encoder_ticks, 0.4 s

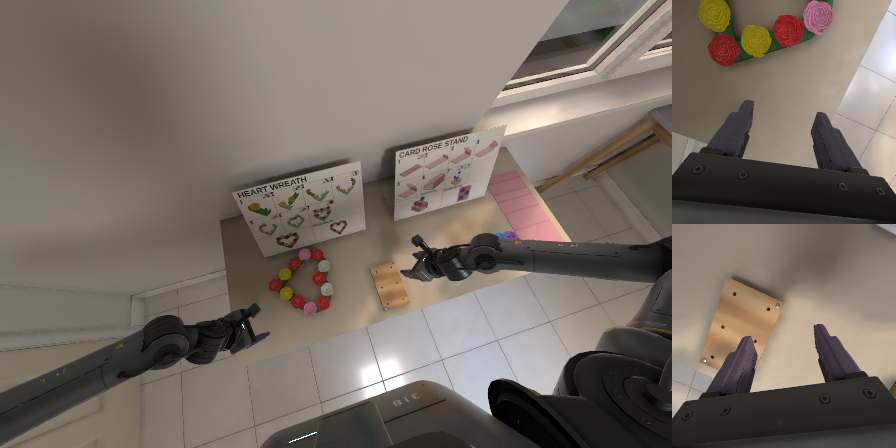R joints 47 77 -101 122 -26 -32 -102, 290 -308 108, 24 16 -96, 56 -83 0, 66. L joints 70 65 -123 128 -34 -28 -123, 252 217 132, 6 -28 -96, -97 -23 0, 66. Torso joints 586. Base. Camera 214 -16 893, 35 -10 -93, -28 -96 0
2586,2921,900,3440,1751,1688,885,66,2845,2789,653,3508,1665,1731,644,66,586,0,0,2048

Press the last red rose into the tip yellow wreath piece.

2586,2921,900,3440,1751,1688,885,66,2844,2792,652,3511,1667,1729,641,66,586,0,0,2048
